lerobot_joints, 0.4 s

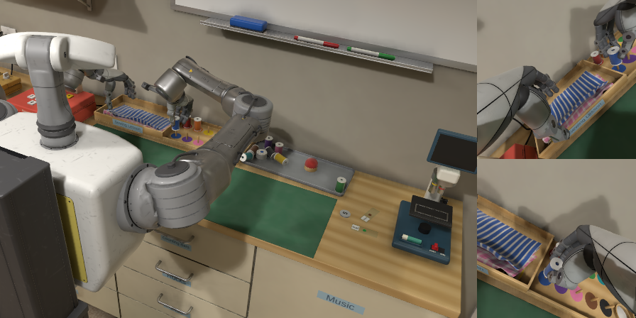R joints 86 20 -70 70 -129 69 -104, 710 141 78, 5 18 -98, 100 0 5, 20, tips 16 33 134, 25 69 135, 6 69 135, -11 63 131. L joints 100 83 -121 117 42 -26 75, 672 339 118, 13 -3 -99, -96 23 -14, 77, tips 11 -4 134, 25 -97 135, 6 -98 135, -12 -98 131. Torso joints 615. Base. Camera -465 -562 851, 77 30 -56, 40 -91 7
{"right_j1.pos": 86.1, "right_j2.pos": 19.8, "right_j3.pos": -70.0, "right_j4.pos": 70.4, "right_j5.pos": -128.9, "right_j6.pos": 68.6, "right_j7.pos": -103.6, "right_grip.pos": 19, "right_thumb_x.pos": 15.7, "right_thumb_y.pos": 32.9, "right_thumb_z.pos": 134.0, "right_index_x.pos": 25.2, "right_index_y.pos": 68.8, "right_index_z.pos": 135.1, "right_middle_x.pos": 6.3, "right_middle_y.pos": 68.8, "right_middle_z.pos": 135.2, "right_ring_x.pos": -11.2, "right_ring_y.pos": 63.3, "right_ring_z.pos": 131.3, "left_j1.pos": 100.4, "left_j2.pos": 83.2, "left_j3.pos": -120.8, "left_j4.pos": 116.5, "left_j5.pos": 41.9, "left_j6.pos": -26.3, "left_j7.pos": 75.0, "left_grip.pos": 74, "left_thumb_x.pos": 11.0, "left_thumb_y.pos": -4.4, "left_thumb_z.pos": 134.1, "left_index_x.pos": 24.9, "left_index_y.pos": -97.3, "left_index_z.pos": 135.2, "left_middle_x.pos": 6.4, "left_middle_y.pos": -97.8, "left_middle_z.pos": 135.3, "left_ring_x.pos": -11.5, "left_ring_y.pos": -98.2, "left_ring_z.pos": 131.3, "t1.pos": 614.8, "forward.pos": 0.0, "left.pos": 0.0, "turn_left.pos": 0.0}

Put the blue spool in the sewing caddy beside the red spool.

{"right_j1.pos": 85.5, "right_j2.pos": 19.7, "right_j3.pos": -70.4, "right_j4.pos": 70.5, "right_j5.pos": -129.5, "right_j6.pos": 68.0, "right_j7.pos": -103.2, "right_grip.pos": 5, "right_thumb_x.pos": 13.7, "right_thumb_y.pos": 45.9, "right_thumb_z.pos": 130.1, "right_index_x.pos": 24.2, "right_index_y.pos": 60.8, "right_index_z.pos": 133.1, "right_middle_x.pos": 6.2, "right_middle_y.pos": 63.0, "right_middle_z.pos": 132.9, "right_ring_x.pos": -11.3, "right_ring_y.pos": 63.3, "right_ring_z.pos": 131.3, "left_j1.pos": 100.4, "left_j2.pos": 83.2, "left_j3.pos": -120.8, "left_j4.pos": 116.5, "left_j5.pos": 41.9, "left_j6.pos": -26.3, "left_j7.pos": 75.0, "left_grip.pos": 74, "left_thumb_x.pos": 10.9, "left_thumb_y.pos": -5.0, "left_thumb_z.pos": 133.3, "left_index_x.pos": 24.8, "left_index_y.pos": -96.9, "left_index_z.pos": 135.1, "left_middle_x.pos": 6.4, "left_middle_y.pos": -97.9, "left_middle_z.pos": 135.3, "left_ring_x.pos": -11.5, "left_ring_y.pos": -98.4, "left_ring_z.pos": 131.3, "t1.pos": 614.8, "forward.pos": 0.1, "left.pos": -0.2, "turn_left.pos": 0.0}
